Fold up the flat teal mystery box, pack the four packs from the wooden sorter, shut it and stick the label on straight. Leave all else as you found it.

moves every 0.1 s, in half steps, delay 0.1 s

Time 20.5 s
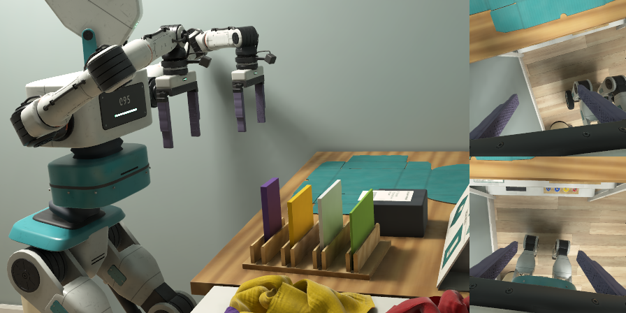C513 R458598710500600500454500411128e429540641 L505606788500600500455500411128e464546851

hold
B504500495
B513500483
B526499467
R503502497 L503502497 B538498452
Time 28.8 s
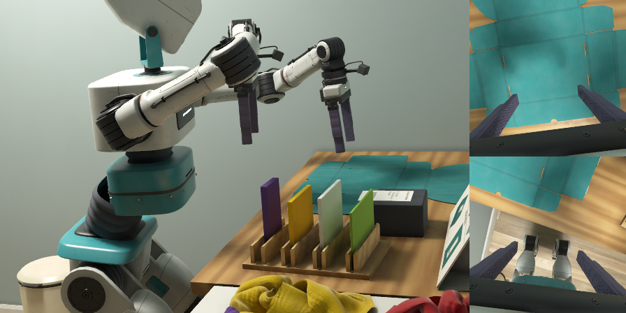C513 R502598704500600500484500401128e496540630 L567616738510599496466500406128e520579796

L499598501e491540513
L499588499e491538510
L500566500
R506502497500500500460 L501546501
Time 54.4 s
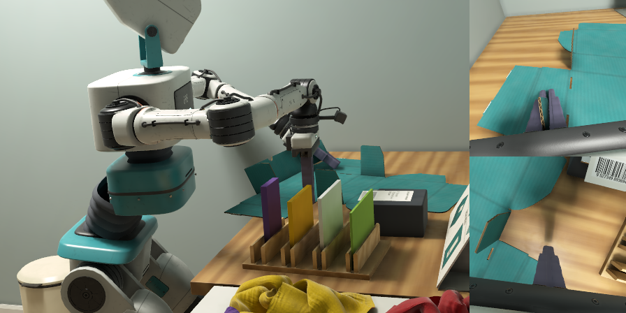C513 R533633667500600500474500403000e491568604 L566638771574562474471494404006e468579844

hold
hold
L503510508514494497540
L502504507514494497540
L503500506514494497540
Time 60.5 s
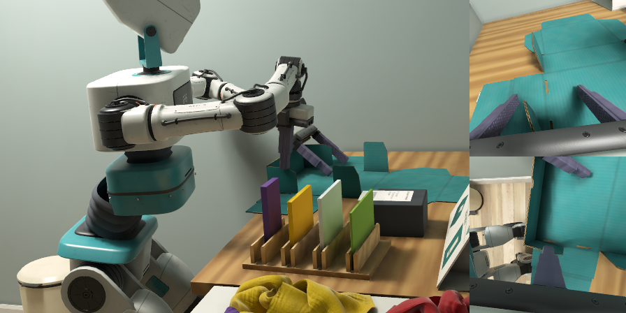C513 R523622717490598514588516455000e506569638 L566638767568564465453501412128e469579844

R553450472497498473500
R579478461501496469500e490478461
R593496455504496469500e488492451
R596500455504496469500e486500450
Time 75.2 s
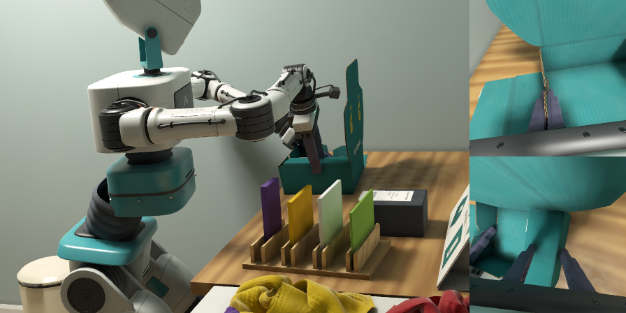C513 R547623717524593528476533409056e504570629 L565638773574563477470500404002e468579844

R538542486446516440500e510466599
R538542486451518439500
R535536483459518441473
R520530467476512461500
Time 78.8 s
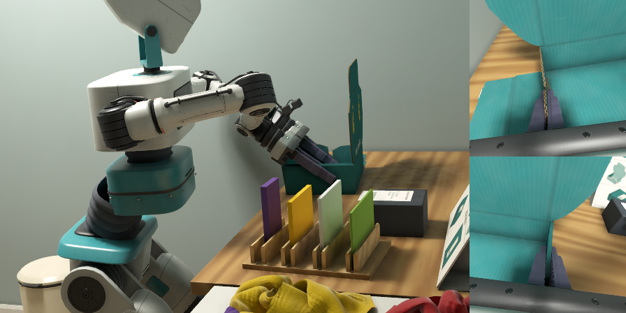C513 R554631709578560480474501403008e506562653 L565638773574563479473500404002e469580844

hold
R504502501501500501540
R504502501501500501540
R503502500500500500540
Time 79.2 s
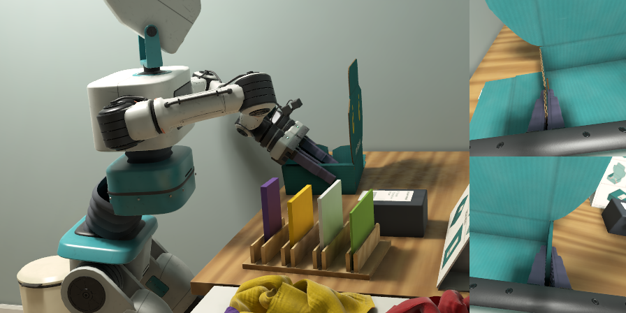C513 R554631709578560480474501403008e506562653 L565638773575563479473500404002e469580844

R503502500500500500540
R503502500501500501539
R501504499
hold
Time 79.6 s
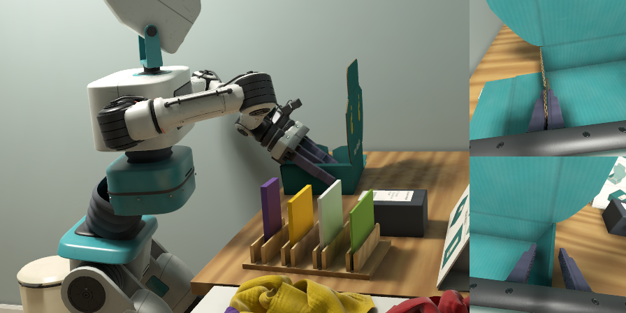C513 R555631709578560480474501403049e506562653 L565638772575563478472500404002e468579844

hold
hold
hold
hold
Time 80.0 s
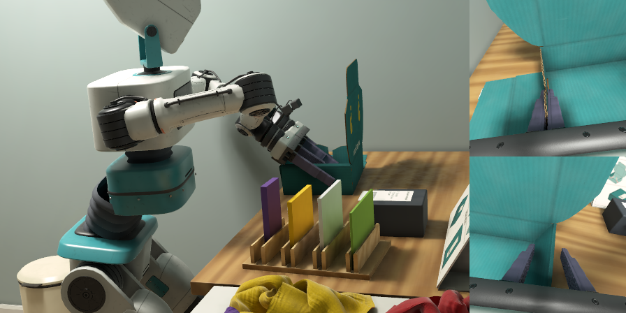C513 R555631709578560481474502403056e506562653 L565638772575562477471500404002e468579844

hold
hold
R503504503
R509512519499500504500
R514518535503500511500
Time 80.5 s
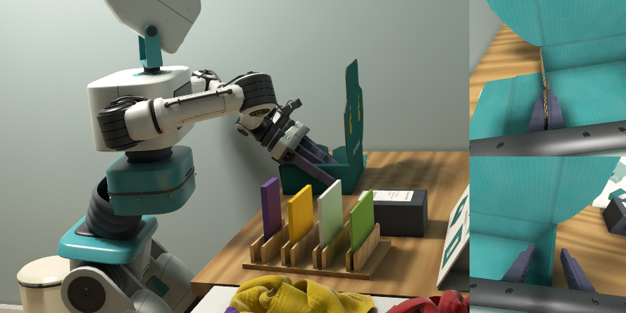C513 R555631710577560480474501403056e506562653 L565638772575562477471500404002e468579844

R500502527516492533500
R478480512531484555500e497482408
R468466511544480562497
R472466513541482553500
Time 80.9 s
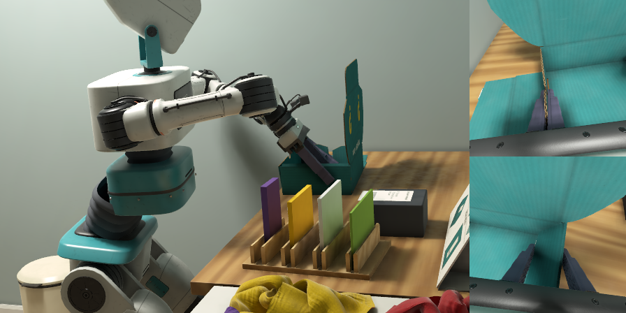C513 R553630714557582497480511403056e506562646 L565638772575562476470499405002e468579844

R496496504508496510500
R522526496471510463500
R534538496458518440500
R535532491460520437476e504508614
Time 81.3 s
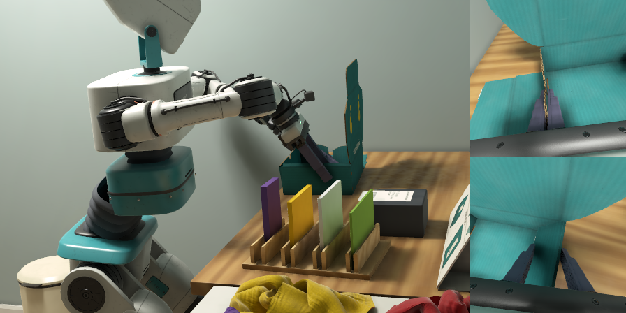C513 R553630714559581495480509402054e505563641 L565638772575562477471500404002e468579844

R519516477477512457500e500504559
R504504471492502479474e500498500
R502502472e501498482
R505500488500500497500e500496492
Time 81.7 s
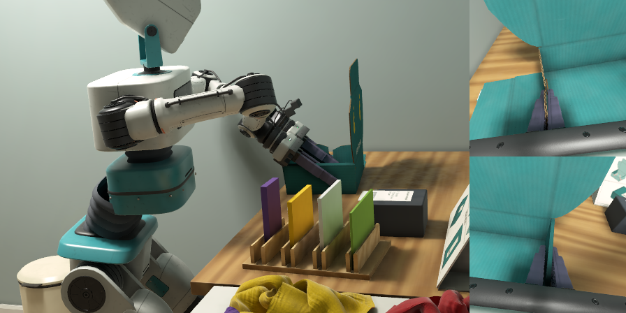C513 R555633709577561480475501403009e506563654 L565638773575562478472500404003e468579844

hold
hold
hold
hold
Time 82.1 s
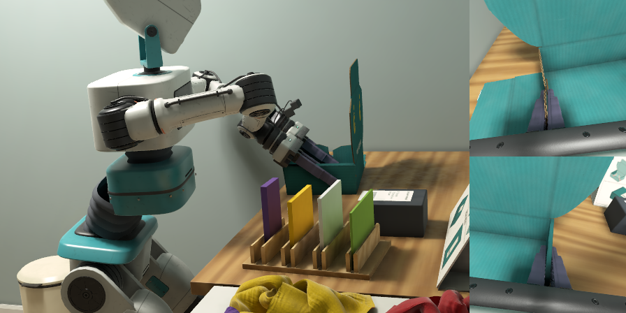C513 R556633709577560480475501403009e506563653 L565638772576562478473500404003e468580844

hold
hold
L501502501500500500500
hold
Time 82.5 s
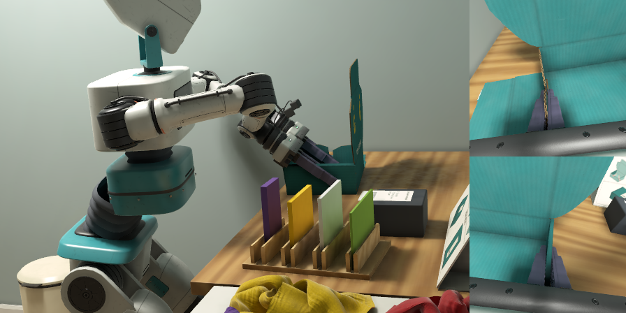C513 R556633709577560480475501403009e506563653 L565638772576562479473500404003e468580844

hold
hold
L500500500500500500500
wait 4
R500512500 L500500500500500500528
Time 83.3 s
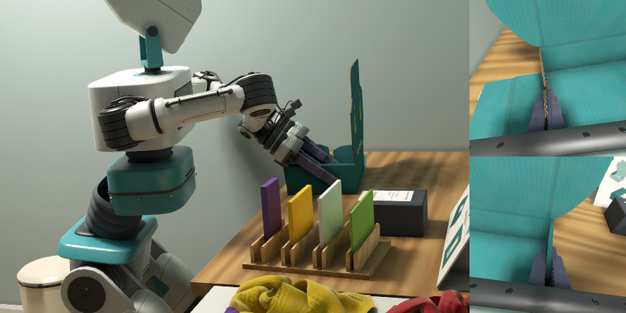C513 R556633708577560480475501403008e506562653 L566638772576562479474500404002e469580844

R500526500
R500534500
R500538500 L500498500500502503500
R500534500500502500500 L501478501503506511500
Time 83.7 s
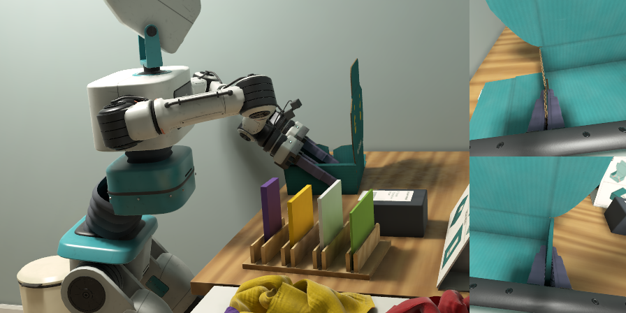C513 R556634708578559480475501403009e506564653 L566638773576562479474500403004e469580844

R500536500 L504456501505506518500
R500538500500500497500 L504442501508504524500
R503540500 L503438503508502529500
R503542500498500496500 L499444504509502532500
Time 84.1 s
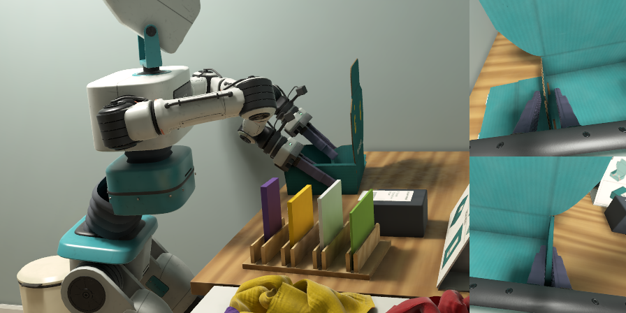C513 R556635708578559480474501403009e506565653 L566629773567571480471501404030e471579843

L495456506510502534500
R501534499498500496500 L493466510511500535500
R501524499500500497495 L495474514511498535470
R501512499500500497495 L498482520509494535500
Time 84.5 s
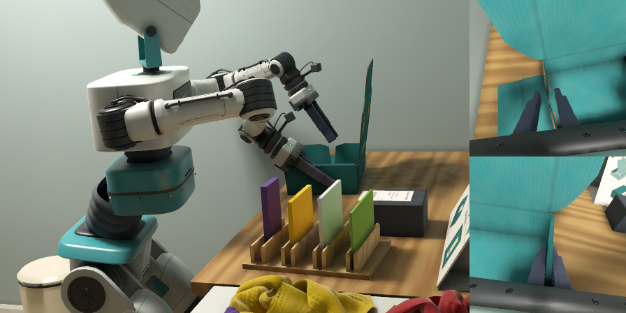C513 R556636708578560480474501403009e506565653 L564618774547587485469500405030e484581837

R501498499498500496495e499494507 L498492528510492534500
R505494477498498493500e499488483 L500502535510492534500
R507494442500494494500e497480443 L502508542509490532500
R508500418501490499500e493478413 L503520544510490531500e530484479
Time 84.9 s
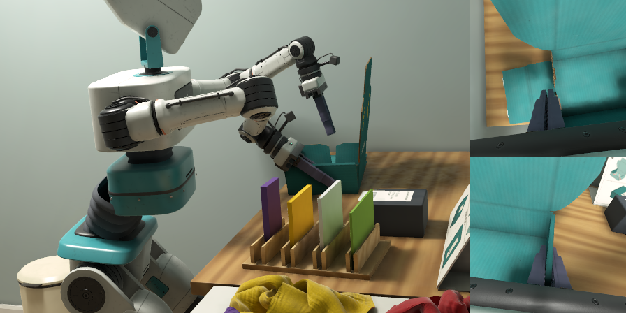C513 R556635706578559480475500403008e506564652 L563615781523597493473499404000e496581830

R508502415500490500500e486480406 L502536542510490531500e520484481
R508500415499490499500e480482409 L502558537507492522500
R506500416500492497500e475486412 L504584522503496511500
R504504439500494497500e479492437 L502572510
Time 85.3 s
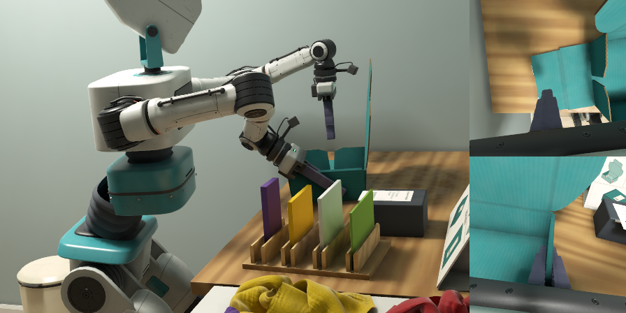C513 R558635688580559487483501401008e503559631 L564623789502600499480499402000e501579825

R506508473500498497500 L500532503
hold
hold
hold
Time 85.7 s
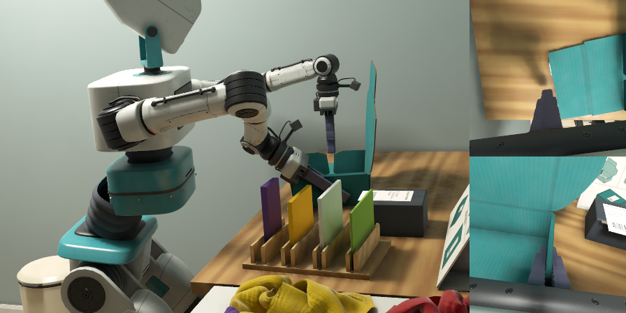C513 R558635680580559489486501401008e500557623 L564632791500600500481500402000e500582826

hold
R500500500500500500500
hold
hold
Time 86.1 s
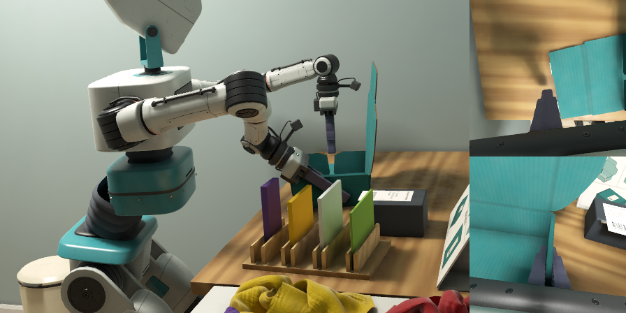C513 R558635680579560489486501401008e500557622 L564632791500600500481500402000e500582826

hold
R501500501
hold
R500500500501500499510
R500504500501500499506
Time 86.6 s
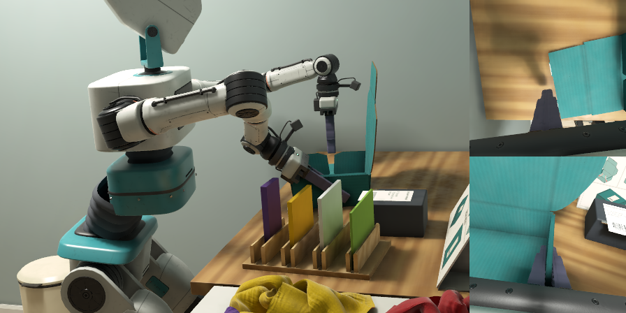C513 R558635680579560489486500401008e500557623 L564632791500600500481500402000e500582826

R501504499500500497500
R499494499500500500500
R496484499
R499484499
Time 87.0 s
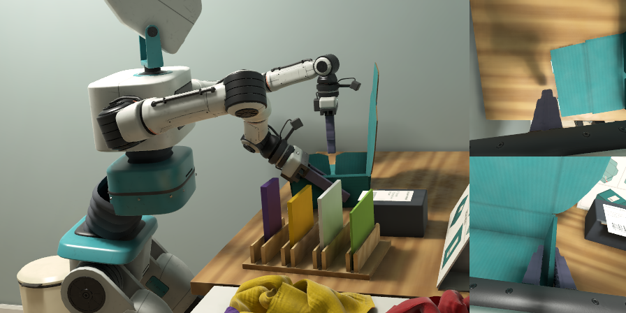C513 R558634680579560489486501401018e499557622 L564632791500600500481500402000e500582826

R501492501501500499504
R501498501500500500509
R500500500500500500493
R500500500500500500493
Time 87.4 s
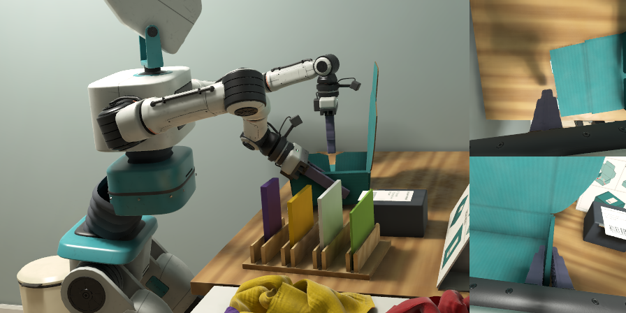C513 R558633680579560489486501401013e499556621 L564632791500600500481500402000e500582826

R500500500500500500493
hold
hold
hold
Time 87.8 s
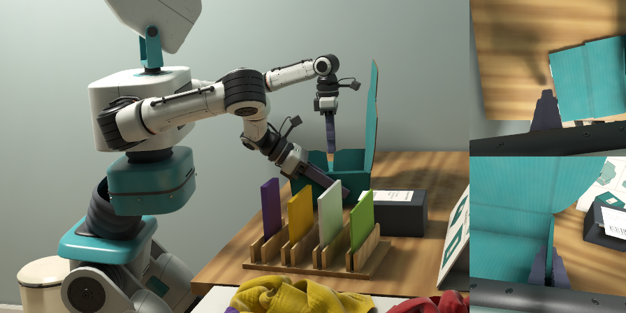C513 R558633680579560489486501401008e499556621 L564632791500600500481500402000e500582826

R500502500
R500516500
R500528500e506514508
R500526500
R500530500
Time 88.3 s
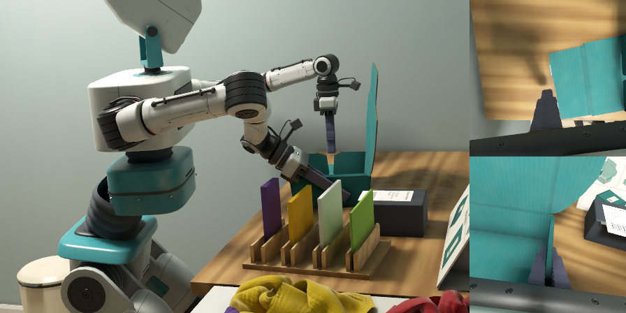C513 R558635680580559489486501401008e500557622 L564632791501600500481500402000e500582826

R500536500501500499500
R500542500500500497500
R501548499500500497500
R503552500501500496500
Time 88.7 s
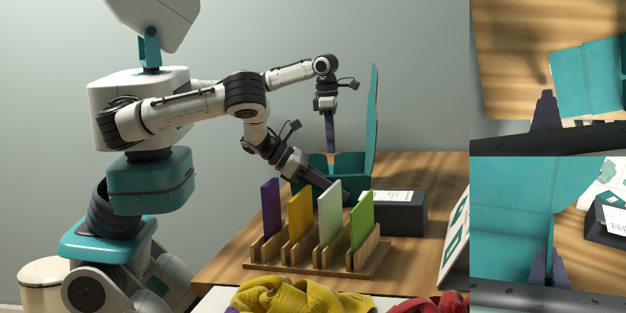C513 R559635680580559489486501401009e500558623 L564632791501600500481500402000e500582826

hold
hold
R500532500500500497505
R500512500500500500500
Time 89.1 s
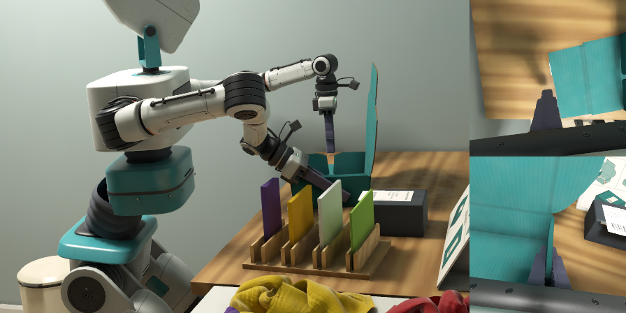C513 R559635680581558489486501401008e500558622 L564632791501600500481500402000e500582826

R500496500501500501500e497490500
R499484501501500501497
R499482501500500500497
hold
